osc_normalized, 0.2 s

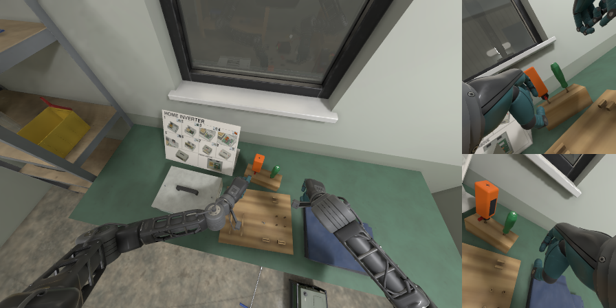R 457 -230 214, 0 0 -100, 98 -17 0, 10, tips 17 30 106, 18 65 107, 7 44 74, -10 40 66. L 478 -9 144, 49 -28 -83, -79 26 -56, 15, tips 18 -26 107, 17 -68 108, 6 -43 74, -10 -40 66. Base. Head 11 59. Camera 227 13 827, 51 10 -86, 20 -98 0

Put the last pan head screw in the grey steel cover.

[0.000, 0.000, 0.000, 0.000, 0.000, 0.000, 0.80, 0.000, 0.000, 0.000, 0.000, 0.000, 0.000, 0.000, 0.000, 0.000, 0.000, 0.000, 0.000, -0.144, -0.164, -0.165, 0.107, 0.213, 0.081, 0.69, 0.000, 0.000, 0.000, 0.000, 0.000, 0.000, 0.000, 0.000, 0.000, 0.000, 0.000, 0.000, 0.000, 0.000, 0.000, 0.000, 0.000]
